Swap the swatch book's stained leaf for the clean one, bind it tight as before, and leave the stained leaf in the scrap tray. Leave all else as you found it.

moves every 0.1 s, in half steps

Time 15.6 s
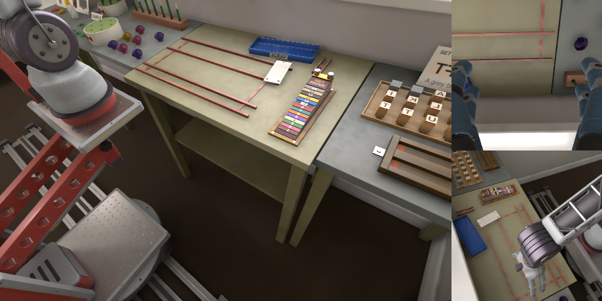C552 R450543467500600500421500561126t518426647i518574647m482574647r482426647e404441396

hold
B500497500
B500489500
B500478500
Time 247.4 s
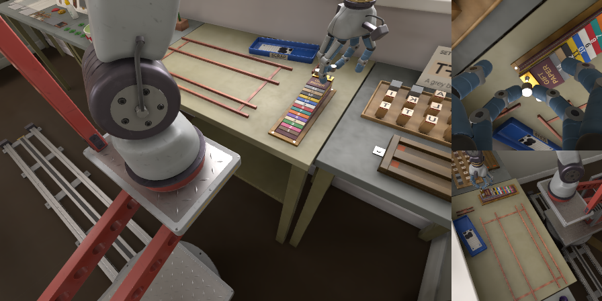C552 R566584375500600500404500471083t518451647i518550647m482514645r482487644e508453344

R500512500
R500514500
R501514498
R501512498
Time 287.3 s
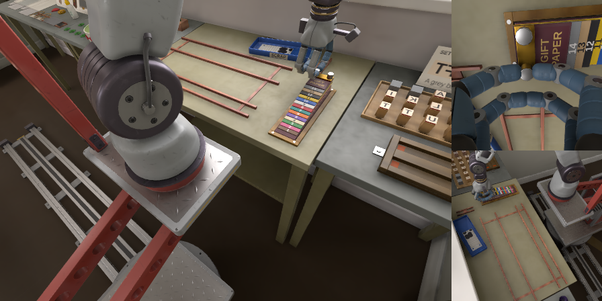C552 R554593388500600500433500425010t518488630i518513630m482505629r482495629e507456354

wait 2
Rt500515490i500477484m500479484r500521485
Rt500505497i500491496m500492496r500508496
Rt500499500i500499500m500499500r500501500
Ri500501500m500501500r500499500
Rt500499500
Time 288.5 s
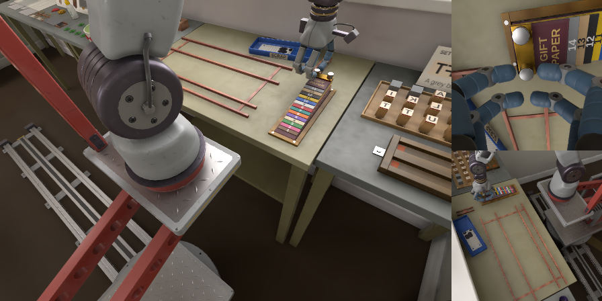C552 R554593388500600500431500428025t518480630i518521631m482514630r482486630e507456354

Ri500501500r500494501
Rt500501500i500498500r500497500
Ri500497500
hold
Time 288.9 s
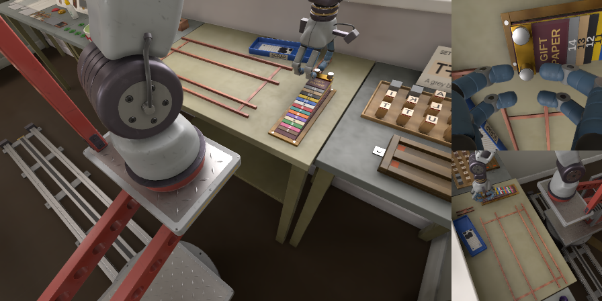C552 R554593388500600500431500428027t518479630i518522631m482520631r482480630e507456354

hold
R500494500t500498500i500501500m500502500r500498500
R500486500t500495500i500505500m500506500r500494500
R498472499t500492501i500509500m500509500r500491500
R498460496t500490501i500511501m500510501r500490501
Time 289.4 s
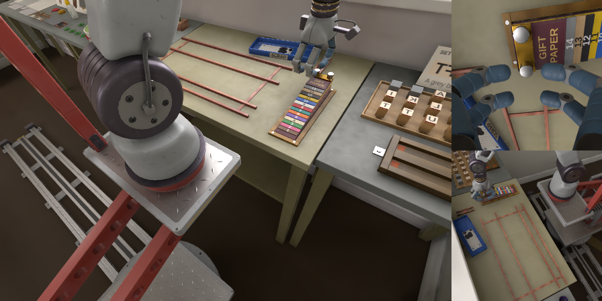C552 R553590388500600500431500428035t518474631i518525631m482525631r482475631e506455353

R493444492t500489506i500511506m500511506r500489506
R490436485t500492507i500509508m500510508r500490508
R487434483i500506506r500494506
R487440483
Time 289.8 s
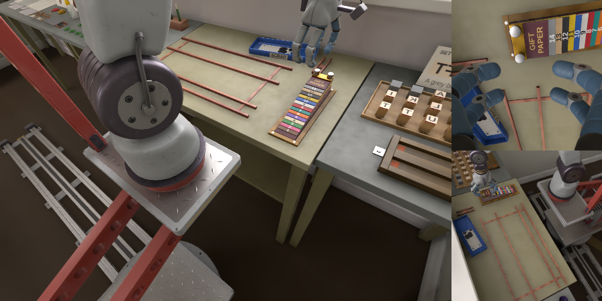C552 R552578386500600500431500428059t518463638i518538638m482538638r482462638e498449346

R489454487500500500500
R493470489
R496486495
Rt500499500
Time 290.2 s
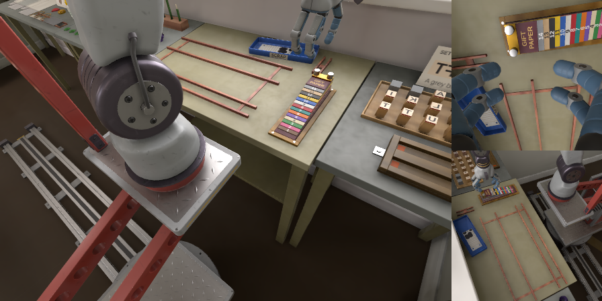C552 R550571383500600500431500428059t518463638i518538639m482539639r482462639e492446342

hold
hold
hold
hold
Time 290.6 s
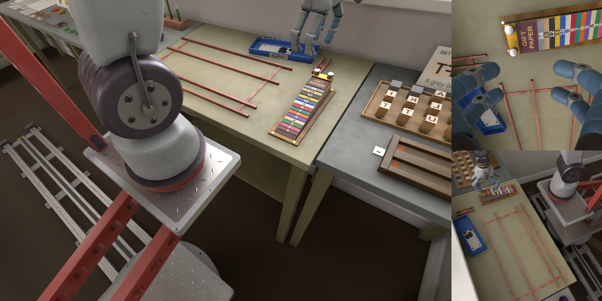C552 R550571384500600500431500428060t518462638i518538639m482539639r482462639e492446342

hold
hold
hold
hold
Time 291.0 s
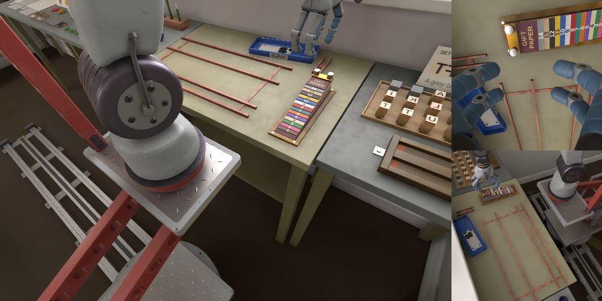C552 R550571384500600500431500428060t518462638i518538639m482539639r482462639e492446342

done
